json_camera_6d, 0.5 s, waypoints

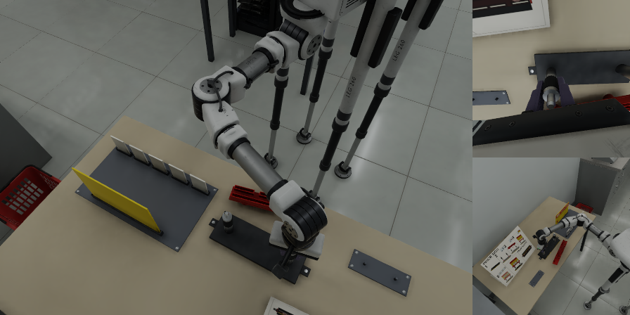R 135 234 780, 4 53 84, -95 -25 20, 26. Base. Camera 869, -3 -54 -84
{"arm": {"position": [0.135, 0.234, 0.780], "rotation": [-0.312, 0.809, -0.499, -0.950, -0.245, 0.196], "gripper": 0.026}, "base": [0.000, 0.000, 0.000]}

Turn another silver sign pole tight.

{"arm": {"position": [0.134, 0.234, 0.780], "rotation": [-0.998, 0.065, -0.006, -0.058, -0.840, 0.540], "gripper": 0.000}, "base": [0.000, 0.000, 0.000]}
